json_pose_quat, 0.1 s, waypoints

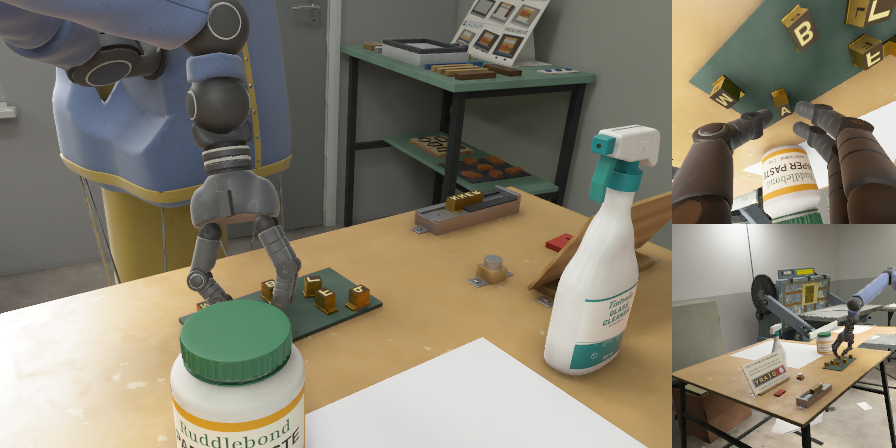R 653 -351 46, 39 -15 -91, 72 67 19, 27, tips 0 -25 177, 15 24 178, -15 24 179. Base. Camera 1165 -745 456, -62 67 -41, 72 69 2
{"arm": {"position": [0.653, -0.351, 0.046], "rotation": [0.213, 0.408, 0.888, 0.012], "gripper": 0.027, "thumb": [0.000, -0.025, 0.177], "index": [0.015, 0.024, 0.178], "middle": [-0.015, 0.024, 0.179]}, "base": [0.000, 0.000, 0.000]}

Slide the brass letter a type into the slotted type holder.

{"arm": {"position": [0.653, -0.351, 0.040], "rotation": [0.211, 0.408, 0.888, 0.011], "middle": [-0.015, 0.024, 0.178]}}
